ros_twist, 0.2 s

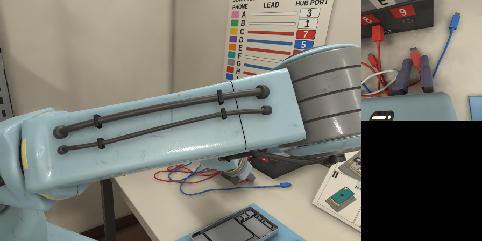R 541 -291 838, 63 -39 -67, -52 -85 0, 20. Base. Camera -95 -330 1213, 88 33 -34, 37 -93 3

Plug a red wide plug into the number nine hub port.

twist: {linear: {x: 0.005, y: -0.009, z: -0.003}, angular: {x: 0.00, y: 0.00, z: 0.00}}
gripper: {position: 0.020}
cmd_vel: {linear: {x: 0.000, y: 0.000}, angular: {z: 0.00}}
